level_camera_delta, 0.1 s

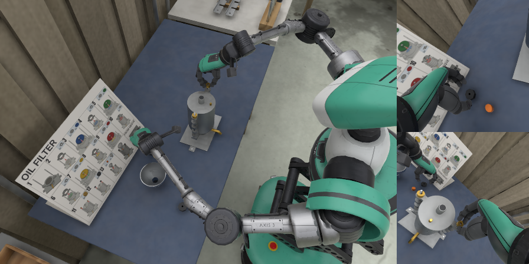R 32 813 706, 0 100 0, -97 0 22, 10, tips 14 34 125, 24 59 125, 6 58 125, -11 43 57, -22 41 51. L -194 981 535, 0 100 0, 52 0 -85, 42, tips 15 -18 124, 24 -75 125, 6 -75 125, -10 -40 66, -22 -39 60. Base. Camera 1810, 0 85 52, 100 1 0

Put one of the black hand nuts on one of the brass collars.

R500500500500500501491t500507498i499498499m500496498r500500500l500500500 L500501500500500500501t499500500r500500500l500499500 B500500500
